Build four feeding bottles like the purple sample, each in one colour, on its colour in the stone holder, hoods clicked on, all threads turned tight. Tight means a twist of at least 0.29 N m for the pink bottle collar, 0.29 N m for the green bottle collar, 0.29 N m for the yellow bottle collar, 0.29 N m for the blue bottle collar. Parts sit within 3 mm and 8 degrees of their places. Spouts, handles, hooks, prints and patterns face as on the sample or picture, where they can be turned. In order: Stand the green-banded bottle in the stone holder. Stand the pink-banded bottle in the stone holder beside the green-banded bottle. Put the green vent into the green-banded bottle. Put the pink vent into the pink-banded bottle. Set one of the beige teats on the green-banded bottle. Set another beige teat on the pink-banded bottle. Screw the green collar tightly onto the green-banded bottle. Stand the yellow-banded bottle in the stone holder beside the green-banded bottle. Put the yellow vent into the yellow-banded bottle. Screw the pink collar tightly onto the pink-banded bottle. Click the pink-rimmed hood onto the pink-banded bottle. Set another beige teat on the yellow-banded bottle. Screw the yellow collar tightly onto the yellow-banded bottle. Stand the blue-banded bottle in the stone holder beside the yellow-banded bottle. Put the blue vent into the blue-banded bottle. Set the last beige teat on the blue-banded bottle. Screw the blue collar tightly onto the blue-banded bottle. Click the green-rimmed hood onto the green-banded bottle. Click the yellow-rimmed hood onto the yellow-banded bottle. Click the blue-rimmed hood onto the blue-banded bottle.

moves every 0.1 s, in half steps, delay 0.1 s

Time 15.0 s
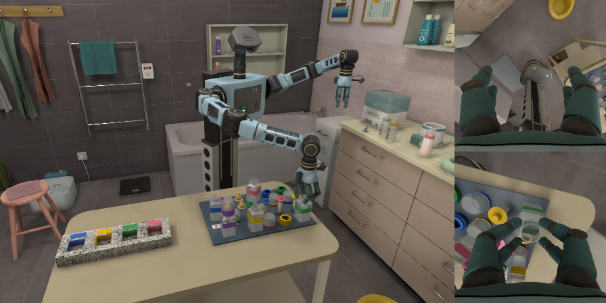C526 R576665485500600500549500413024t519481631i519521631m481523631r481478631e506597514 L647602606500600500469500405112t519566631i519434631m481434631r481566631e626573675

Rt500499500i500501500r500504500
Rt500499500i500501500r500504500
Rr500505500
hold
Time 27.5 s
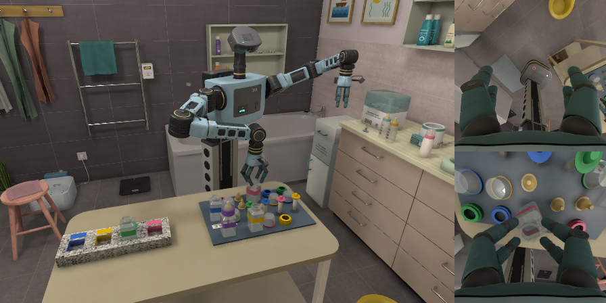C526 R529665519500600500410500456031t519476631i519523631m481523631r481476631e455596509 L647602606500600500469500405112t519566631i519434631m481434631r481566631e626573675

Rt500505500i500494500m500495500r500505500
Rt500505500i500499500m500495500r500505500
Rt500505500m500495500r500505500
Rt500505500m500495500r500505500
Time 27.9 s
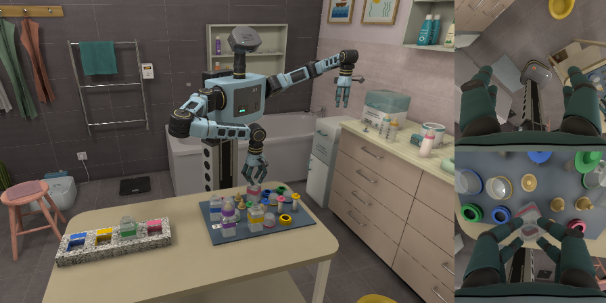C526 R529665519500600500410500456020t519482631i519518631m481518631r481481631e455596509 L647602606500600500469500405112t519566631i519434631m481434631r481566631e626573675

Rt499500500i500499500m500499500r500501500
Rt500503499i500493498m500494498r500505498
Rt500506497i500488496m500488495r500510496
Rt500508497i500486495m500485494r500513495
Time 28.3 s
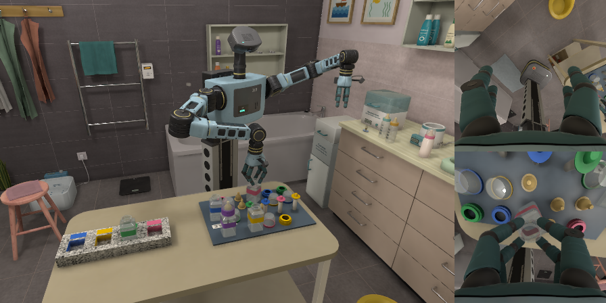C526 R529665519500600500410500456017t519484631i519517631m481517631r481483631e455596509 L647602606500600500469500405112t519566631i519434631m481434631r481566631e626573675

Ri500488496
R498494501t500504498i500493498m500492497r500508497
R498486501
R496472502
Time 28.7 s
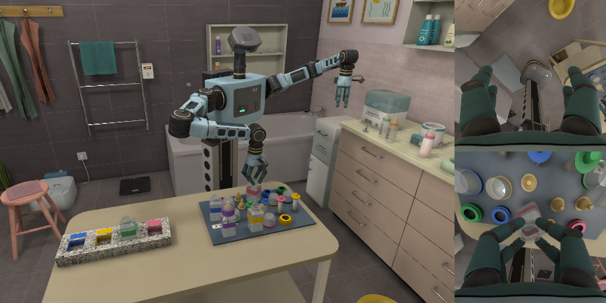C526 R529665519500600500410500456015t519485630i519516631m481515631r481484631e455596509 L647602605500600500469500405112t519566631i519434631m481434631r481566631e626573675

R496456500502502499500
R490434498
R485412491502504499500
R468394481500506500500
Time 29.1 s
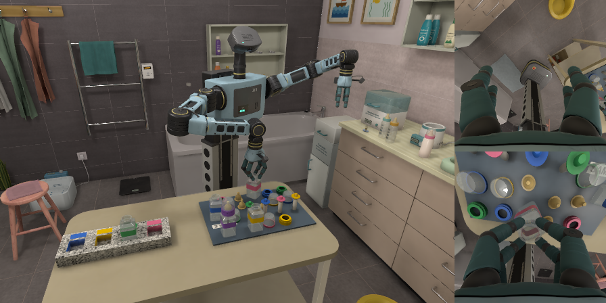C526 R529657518500600500410500456015t519485630i519516631m481516631r481484631e453594510 L647602605500600500469500405112t519566631i519434631m481434631r481566631e626573675

R446382469500510500500t499506498i500491497m500489496r500510496
R417388452500516500500t499507498i500490496m500488495r500511496
R390408435500520500500i500489496r500512496
R371438424501524502500
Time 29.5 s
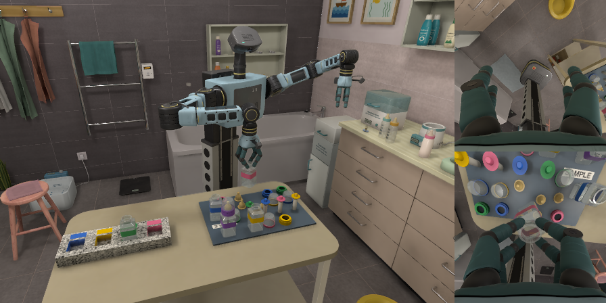C526 R520640513501600500408501462015t519485630i519515631m481515631r481484630e445589513 L647602606500600500469500405112t519566631i519434631m481434631r481566631e626573675

R358466416501528502500
R353486414501528502500
R352498412499530503500
R350502411499530503500e434512569
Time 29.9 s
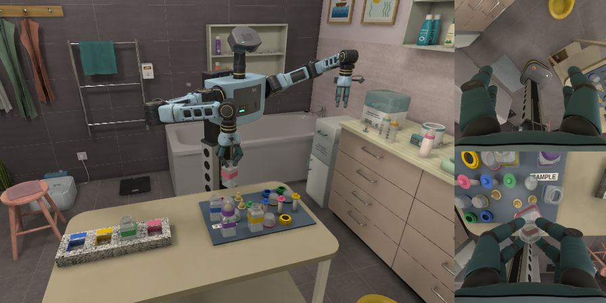C526 R499634500502600501403502475014t519485630i519515630m481515631r481484631e429590524 L647601605500600500469500405112t519566631i519434631m481434631r481566631e626573675

R350502411499530503500e447514564 Le501500497
R350502411499530503500
R350504411499528503500
R349506414499528503500
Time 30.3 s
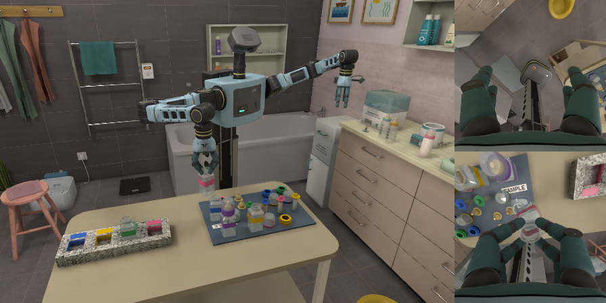C526 R476634486501600501400501491014t519485630i519515630m481515631r481484631e419591535 L647601605500600500469500405112t519566631i519434631m481434631r481566631e626573674

R348504412499528503500
R349510414499530503500
R353520414499530503500e503502497
R363540421499528503500e509502490
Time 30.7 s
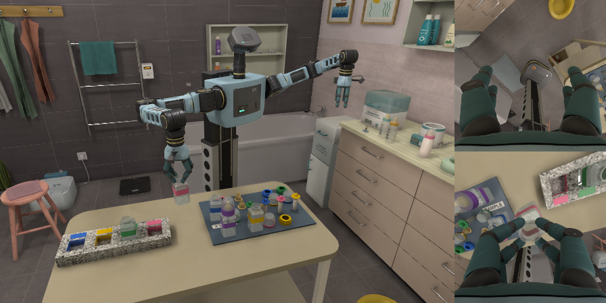C526 R453635472501600501400501507014t519485630i519515630m481515631r481484631e416591539 L647601605500600500469500405112t519566631i519434631m481434631r481566631e626573674

R379562429497524503500e513504484
R406578446497518503500e514502481
R432586463497512503500e513502484
R459578480e511502489
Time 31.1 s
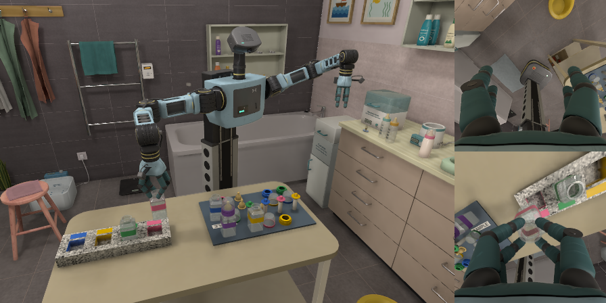C526 R435645461501600501402501519014t519485630i519515630m481515631r481484631e418592536 L646601605500600500469500405112t519566631i519434631m481434631r481566631e626573674

R477564492e507504495
R488542498496502502500
hold
R498508501
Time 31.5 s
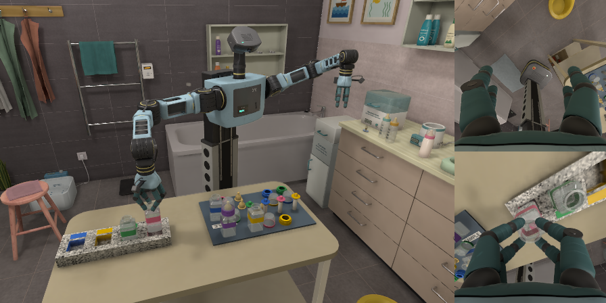C526 R431655459501600500402500521014t519485630i519515630m481515631r481484631e419592535 L646601605500600500469500405112t519566631i519434631m481434631r481566631e626573674

Rt500504499i500494498m500492497r500508497
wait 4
R502498504
hold
hold
